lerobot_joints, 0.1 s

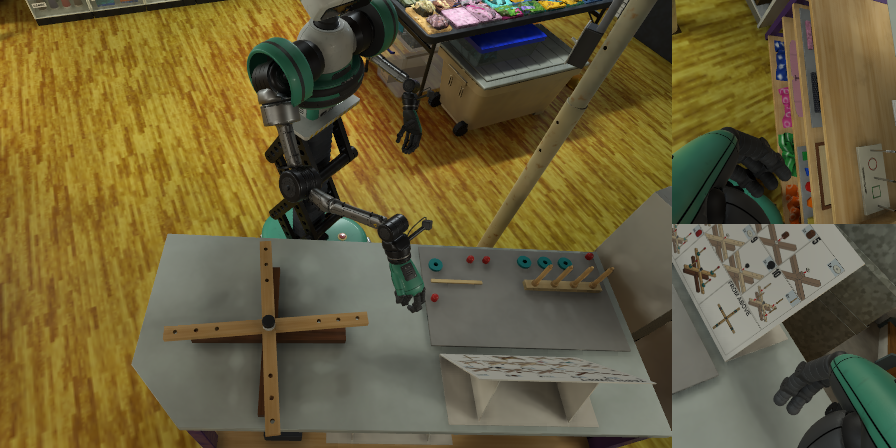R joints 37 19 -6 76 8 -77 19, 619 -342 1029, -1 0 -100, 95 -32 0, 48, tips 15 15 124, 23 78 125, 6 78 126, -10 41 66, -22 40 60. L joints -53 25 21 132 65 -56 61, 238 217 946, 12 -90 -41, -59 -40 70, 52, tips 15 -13 124, 21 -80 125, 4 -81 125, -12 -80 121, -27 -83 110. Torso joints 410. Base. Camera 763 -928 2077, -34 49 -80, 76 65 8
{"right_j1.pos": 36.9, "right_j2.pos": 19.4, "right_j3.pos": -5.8, "right_j4.pos": 76.0, "right_j5.pos": 8.2, "right_j6.pos": -76.6, "right_j7.pos": 18.7, "right_grip.pos": 50, "right_thumb_x.pos": 14.6, "right_thumb_y.pos": 15.2, "right_thumb_z.pos": 124.3, "right_index_x.pos": 23.4, "right_index_y.pos": 78.2, "right_index_z.pos": 125.4, "right_middle_x.pos": 6.4, "right_middle_y.pos": 78.4, "right_middle_z.pos": 125.5, "right_ring_x.pos": -9.6, "right_ring_y.pos": 40.7, "right_ring_z.pos": 66.3, "right_little_x.pos": -21.6, "right_little_y.pos": 39.5, "right_little_z.pos": 59.6, "left_j1.pos": -53.1, "left_j2.pos": 24.8, "left_j3.pos": 20.7, "left_j4.pos": 132.3, "left_j5.pos": 65.4, "left_j6.pos": -55.7, "left_j7.pos": 61.5, "left_grip.pos": 55, "left_thumb_x.pos": 15.3, "left_thumb_y.pos": -13.3, "left_thumb_z.pos": 124.1, "left_index_x.pos": 20.7, "left_index_y.pos": -80.5, "left_index_z.pos": 125.0, "left_middle_x.pos": 3.7, "left_middle_y.pos": -80.9, "left_middle_z.pos": 125.0, "left_ring_x.pos": -12.3, "left_ring_y.pos": -80.4, "left_ring_z.pos": 121.3, "left_little_x.pos": -27.2, "left_little_y.pos": -83.1, "left_little_z.pos": 109.7, "t1.pos": 410.2, "forward.pos": 0.0, "left.pos": 0.0, "turn_left.pos": 0.0}

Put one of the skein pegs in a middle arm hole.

{"right_j1.pos": 37.7, "right_j2.pos": 18.9, "right_j3.pos": -6.4, "right_j4.pos": 74.9, "right_j5.pos": 7.6, "right_j6.pos": -76.4, "right_j7.pos": 19.0, "right_grip.pos": 50, "right_thumb_x.pos": 14.7, "right_thumb_y.pos": 15.3, "right_thumb_z.pos": 124.3, "right_index_x.pos": 23.3, "right_index_y.pos": 78.3, "right_index_z.pos": 125.4, "right_middle_x.pos": 6.4, "right_middle_y.pos": 79.0, "right_middle_z.pos": 125.5, "right_ring_x.pos": -9.6, "right_ring_y.pos": 40.7, "right_ring_z.pos": 66.4, "right_little_x.pos": -21.5, "right_little_y.pos": 39.5, "right_little_z.pos": 59.6, "left_j1.pos": -52.2, "left_j2.pos": 25.3, "left_j3.pos": 20.8, "left_j4.pos": 131.3, "left_j5.pos": 66.0, "left_j6.pos": -56.0, "left_j7.pos": 61.4, "left_grip.pos": 55, "left_thumb_x.pos": 15.0, "left_thumb_y.pos": -12.7, "left_thumb_z.pos": 124.1, "left_index_x.pos": 20.7, "left_index_y.pos": -80.3, "left_index_z.pos": 125.0, "left_middle_x.pos": 3.7, "left_middle_y.pos": -81.5, "left_middle_z.pos": 125.0, "left_ring_x.pos": -12.2, "left_ring_y.pos": -80.3, "left_ring_z.pos": 121.5, "left_little_x.pos": -27.5, "left_little_y.pos": -82.5, "left_little_z.pos": 109.5, "t1.pos": 410.2, "forward.pos": 9.7, "left.pos": 8.6, "turn_left.pos": 0.6}
